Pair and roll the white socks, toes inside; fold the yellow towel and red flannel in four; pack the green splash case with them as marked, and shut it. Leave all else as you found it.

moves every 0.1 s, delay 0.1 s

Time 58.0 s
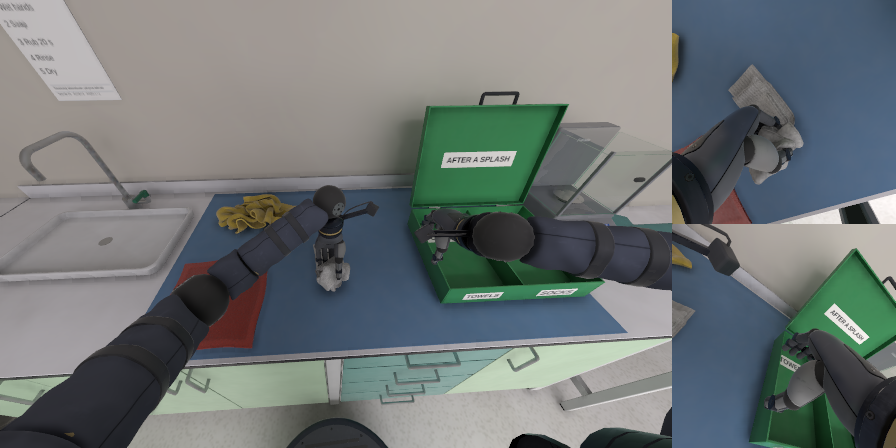C543 R557598340501598521503479598080t515499624i521594625m503595625r487595622l472596607e629546271 L500627337513570430513429431007t514460622i522440625m504437625r488442622l473440609e440586300 E494543

L497507508488499497500e513484509
L498504504494500499500l500501500e507491504
hold
hold
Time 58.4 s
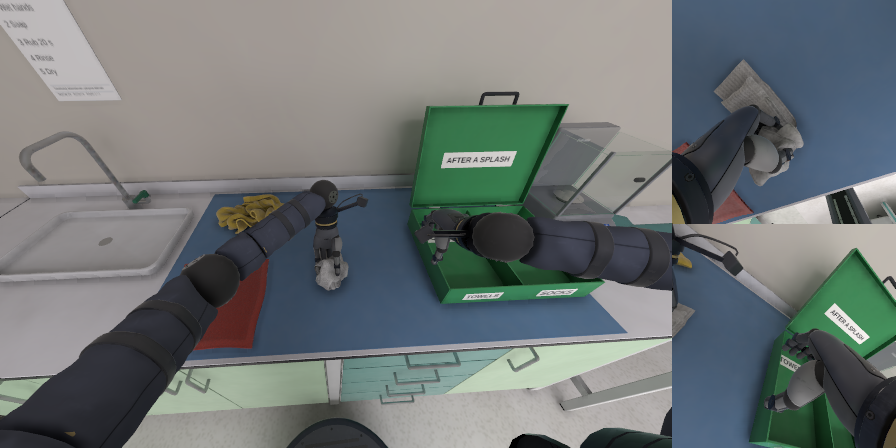C543 R557598340501598521503479598080t515499624i521594625m503595625r487595622l472596607e629546271 L500629340516557419511418444007t514460622i522440625m504437625r488442622l473441609e444581302 E494543

hold
hold
hold
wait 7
L500500501501500500500
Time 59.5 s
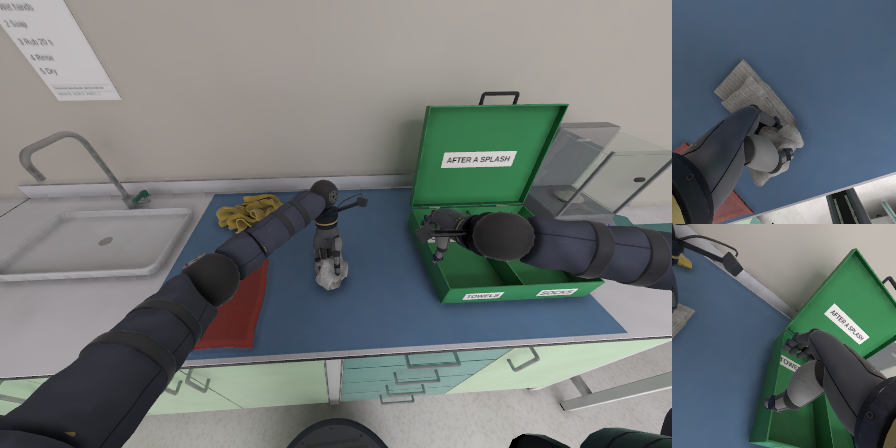C543 R557598340501598521503479598080t515499624i521594625m503595625r487595622l472596607e629546271 L500629340516558420511418443007t514460622i522440625m504437625r488442622l473441609e444581302 E494543

L499500502502500501500
L499501504504500501500e495495502
L499501505506500501500t503485495i499509497e492494502
L498502505507500501500t502491497i499506498m500504499r500500499l500498500e492497501
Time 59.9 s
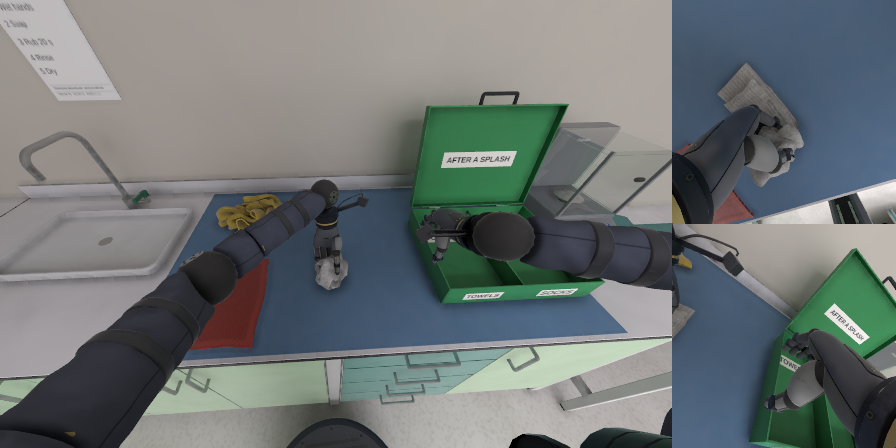C543 R557598340501598521503479598080t515499624i521594625m503595625r487595622l472596607e629546271 L499629342515562423512421440007t514460622i522440625m504437625r488442622l473441609e443581303 E494543

L499502505507500501500t501502500i499499499m500499500r500495500l500494500
L499501506509500502500t501510501i500495500m500497500r500493500l500492500
L499500505512500503500t501510501m500498500r500494500l500493500
L499498504516500503500t500513501i500493500m500495500r500493499l500493500
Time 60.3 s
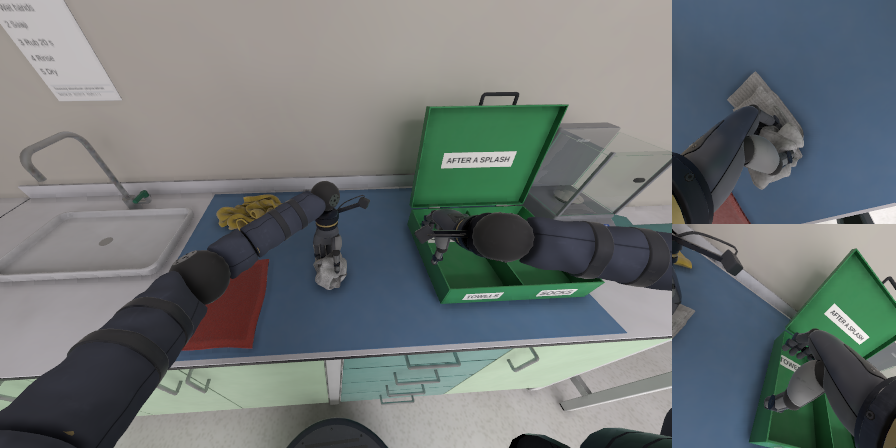C543 R557598340501598521503479598080t515499624i521594625m503595625r487595622l472596607e629546271 L499630345513571431514430430017t515467624i521436625m504435625r488436622l473435609e439580303 E494543

L499497504520499504500t500510501i500495501
L498496503522499505500t500508500i500494500m500495500r500494500l500494500
L499496503523500505500t500503500i500496500m500496500
L499497503524500504500t500502500i500496500m500496500r500495500l500495500
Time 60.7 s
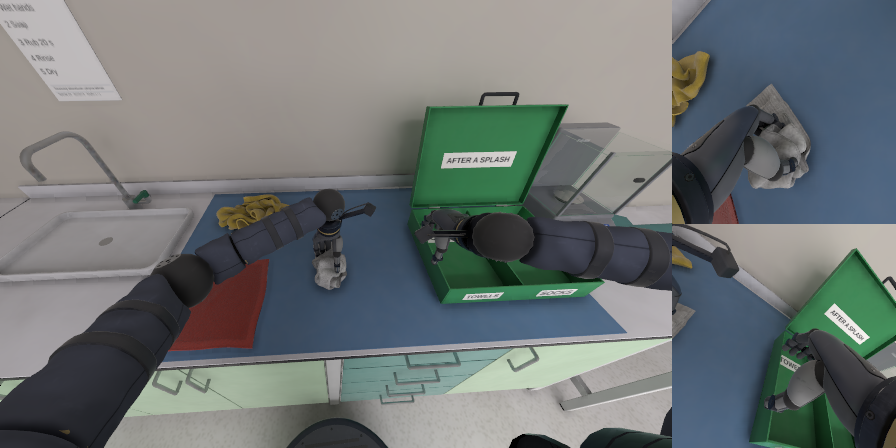C543 R557598340501598521503479598080t515499624i521594625m503595625r487595622l472596607e629546271 L498630347508590456518456412035t515479624i521430625m504430625r488429621l473428609e432581302 E494543

L500496502524500504500t500502500i500496500m500496500r500496500l500496500
L500495502523500505500t500503500i500496500m500495500r500495500l500495500
L499492502523500505500t500503500i500497500e493497500
L500485500523500505500t500505500i500495500m500495500r500495500l500495500e493494501
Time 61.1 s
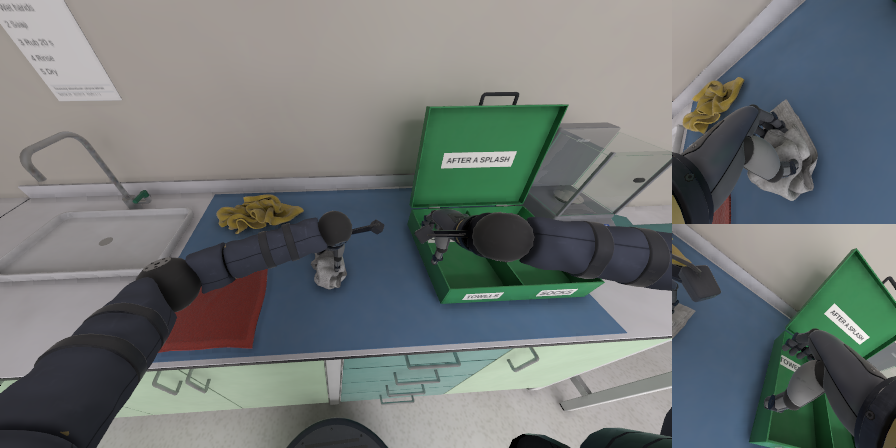C543 R557598340501598521503479598080t515499624i521594625m503595625r487595622l472596607e629546271 L498628350502600491520491402042t515482624i521425625m504424625r488424622l472422609e426582301 E494543

R499500499t500499500r500501500l500501500 L499478499521501504500m500497500e494492502
R496501498500499500500 L491475500516503503500t500504500i500496500m500496500r500496500l500496500
R491503496501498500500t500498500i500502500m501502500r500502500l500502499 L481476502511506502500t500502500m500499500r500499500l500499500
R485504493503497500500 L468479505504511501500i500499500
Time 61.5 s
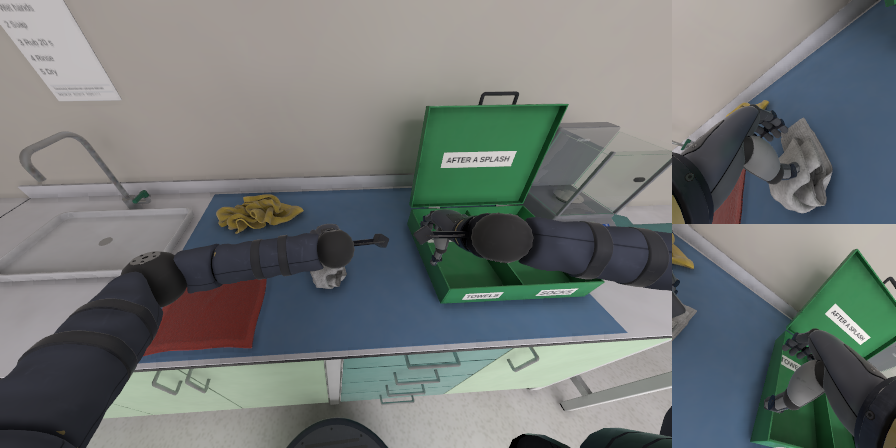C543 R555599339500598522502478598082t515498624i521595625m504595625r487596622l473595607e628546272 L494617351497598522515522404052t515487624i521420625m504419625r488419622l472417609e418577301 E494543

R480506490503496500500t500498500i500503500m500503500r500503500l500503499 L457481508497514501500t500499500i500501500m500501500r500501500l500501500
R477506489503496500500r500502500e492499516 L451483509494515500500e445477480
R476507490503496500500t500499500l500502499e488500520 L449485509494516499500i500501500r500501500l500501500
R473508491503495500500t500499500m500501500e485502524 L447489509495516500500t500495500i500502500m500501500
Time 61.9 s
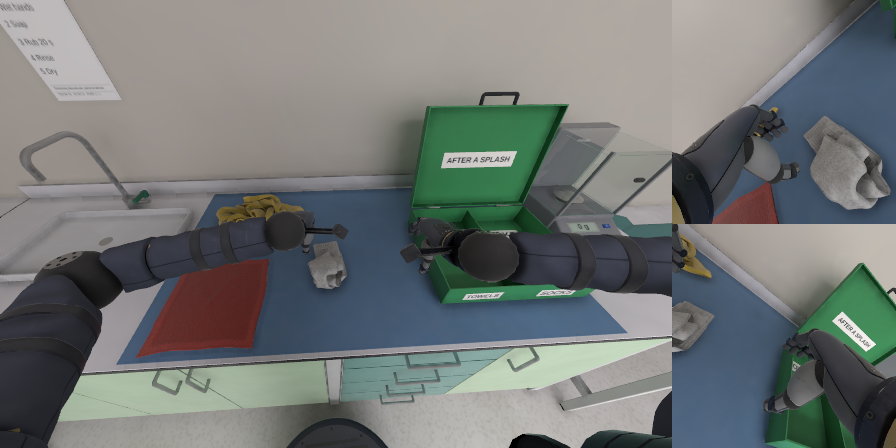C543 R547601335499597526497474597087t515496624i521598625m504598625r487598622l473598606e627546276 L477610354500599517495517402051t515486624i521420625m504420625r488420622l472418609e402571295 E494543

R470509492503496500500e481502530 L445493508496515501500t500499500m500502500r500501500l500501500
R467509493503496500500e475503534 L443495508496515501500t500496500i500502500m500501500r500501500l500501500
R465509494502496500500e470505535 L442497509497514500500t500501500i499500500r500502500l500501500
R465509495502497500500e469507534 L443498508497514500500i500501500m500501500l500501500
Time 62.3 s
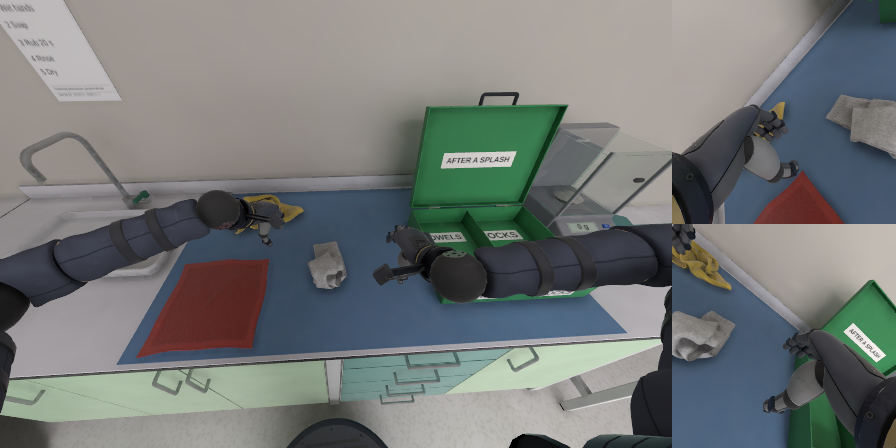C543 R533605332497595530490470595088t515495624i521598625m504598625r487598622l473598605e618548289 L452608358502599510472511404046t515483624i521422625m504422625r488421622l472419609e382564281 E494543

R468508495502497500500e469507529 L447498507498513501500t501500500m500500501l500501500
R476506495501497500500 L461499505498510501500t501500500m500501500
R485503497 L476499503499507500500t500499500
R494502499 L489499502t499500500
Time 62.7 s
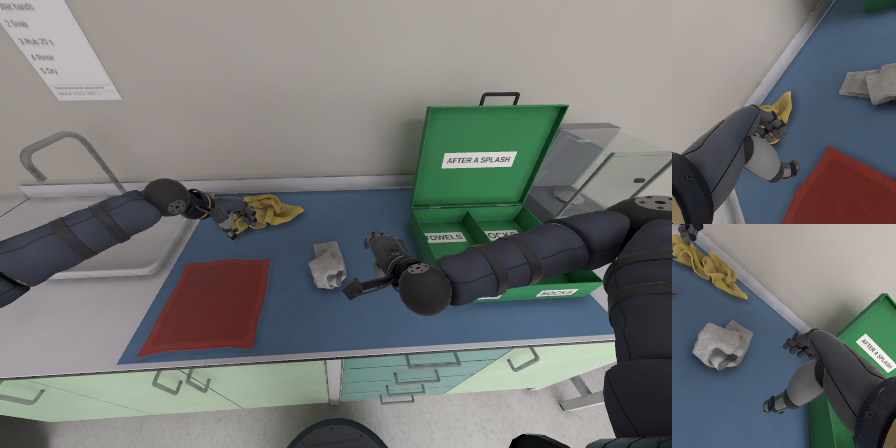C543 R521608330496595532486468594088t515495624i521598625m504598625r487598622l473598605e606550302 L433607360504600507457508410046t516484624i521423625m504422625r488422622l472420609e374560271 E494543

hold
hold
hold
hold
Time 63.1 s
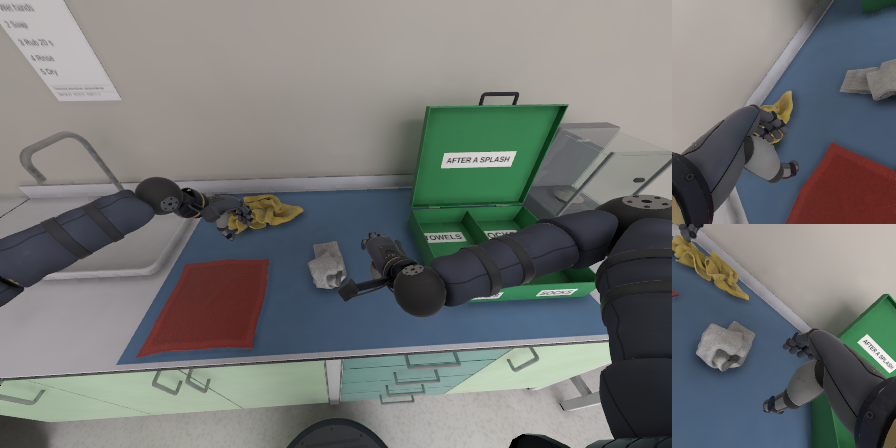C543 R520608330496595532487468594088t515495624i521598625m504598625r487598622l473598605e603551303 L430607361504600507455508411046t515483624i521423625m504423625r488422622l472420609e373560270 E494543

hold
R492503502501499501500t500501500m500499500
R481507506m501500500r500498500l500499501
R466513511500499500500t500506501i500497501m500498500e465509522
R455518514501498500500t500503500i500497500m500497500r500497500e453511525 L499500500
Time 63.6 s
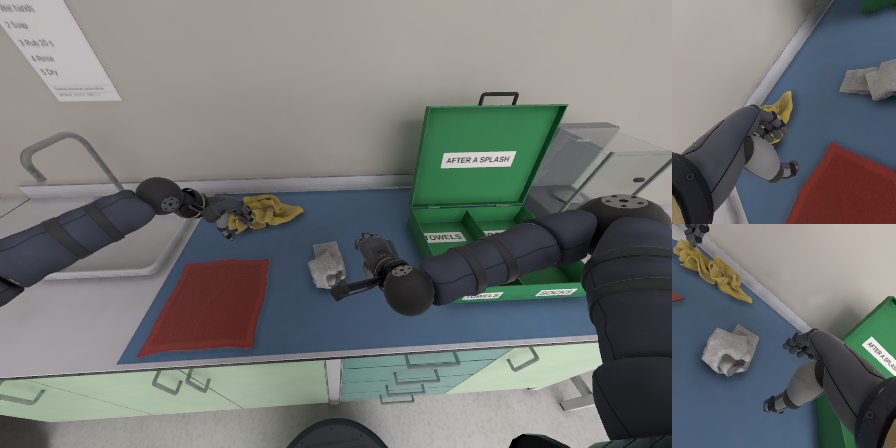C543 R512611333495594532486467593086t515497625i521597626m504598625r487597622l473597606e595554309 L430607361503600507455508411046t515483624i521423625m504423625r488422622l472420609e372560270 E494543

R451524514t500506501i500497500m500498500l500499501e450518522
R455529512501499500500t500513501i500493501m500497500e455523516
R467531509501499500500t500502500i500499500m500499500e464522509
R479532505t500506500i500497500m500497500e476520504
